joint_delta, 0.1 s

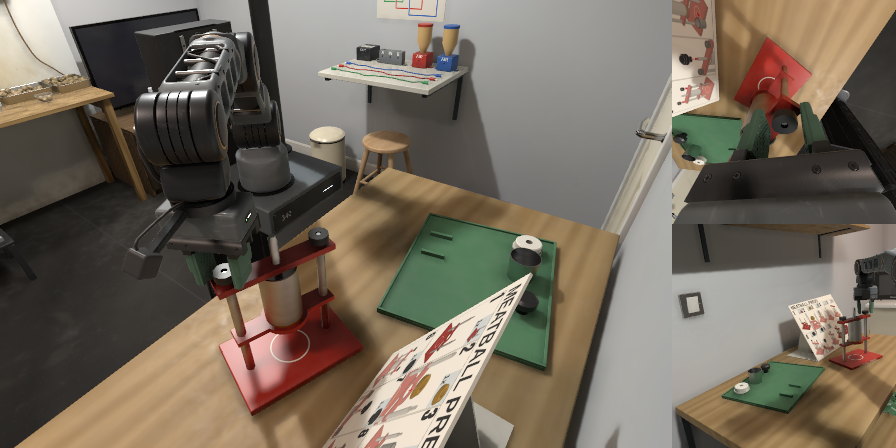R joints 46 44 50 0 86 -164, 466 -418 220, 1 -1 -100, -88 -48 0, 39. Torso joints 476. Base. Camera 811 -605 545, -52 62 -58, 78 62 -4

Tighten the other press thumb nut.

R500500501501499479500 B500500500
